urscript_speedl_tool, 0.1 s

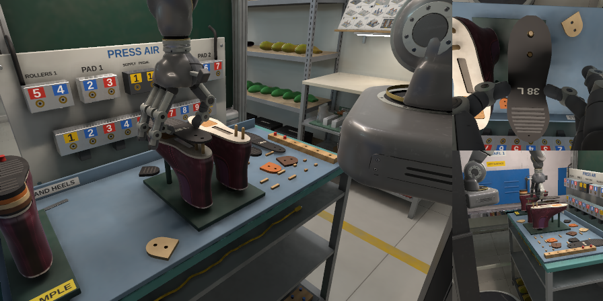R -109 246 663, -1 100 1, -78 0 -63, 51, tips 0 -39 163, 30 96 176, 0 36 165, -30 95 176. Base. Camera 479, -1 42 91, 100 2 0

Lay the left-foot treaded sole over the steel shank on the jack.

speedl(in_tool([-0.017, 0.002, -0.001, 0.00, 0.00, 0.00]), a=5)
rq_move(194)
set_thumb([0.000, 0.000, 0.000])
set_index([0.000, 0.000, 0.000])
set_middle([0.000, 0.000, 0.000])
set_ring([0.000, 0.000, 0.000])
set_base([0.000, 0.000, 0.00])
